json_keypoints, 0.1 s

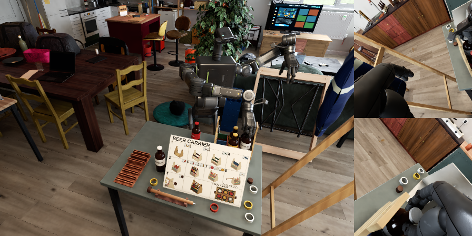R 570 102 209, 0 0 -100, 100 -6 0, 19, tips 16 29 124, 25 61 125, 6 63 125, -10 43 56, -22 41 51. L 339 357 458, 0 0 -100, -100 0 0, 96, tips 15 12 123, 24 -105 124, 6 -106 125, -10 -40 66, -21 -39 60. Base. Camera 1476 -379 993, -81 5 -59, 6 100 1
{"right": {"points": [570.2, 103.1, 329.3, 550.6, 103.6, 209.4, 589.1, 101.4, 209.3], "thumb": [15.6, 28.5, 124.2], "index": [24.5, 61.5, 125.4], "middle": [6.4, 62.8, 125.2], "ring": [-10.0, 43.2, 55.7], "little": [-21.6, 41.5, 50.9]}, "left": {"points": [338.8, 356.7, 578.5, 280.8, 356.6, 458.5, 396.8, 356.7, 458.4], "thumb": [15.1, 12.3, 123.0], "index": [23.9, -105.4, 124.4], "middle": [6.1, -106.2, 125.3], "ring": [-9.7, -40.4, 66.4], "little": [-21.3, -38.8, 60.0]}, "base": [0.0, 0.0, 0.000]}

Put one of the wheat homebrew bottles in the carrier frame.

{"right": {"points": [569.0, 102.9, 304.7, 557.6, 103.3, 184.7, 581.6, 101.9, 184.8], "thumb": [18.2, 47.6, 118.2], "index": [22.3, 51.2, 122.0], "middle": [6.0, 54.1, 121.5], "ring": [-10.4, 42.6, 55.7], "little": [-21.3, 41.4, 51.0]}, "left": {"points": [338.3, 356.4, 579.2, 280.4, 356.5, 459.1, 396.4, 356.6, 459.2], "thumb": [15.0, 12.0, 123.1], "index": [23.1, -105.7, 124.2], "ring": [-9.6, -40.6, 66.3], "little": [-21.4, -39.5, 59.4]}, "base": [0.2, -0.1, 0.000]}
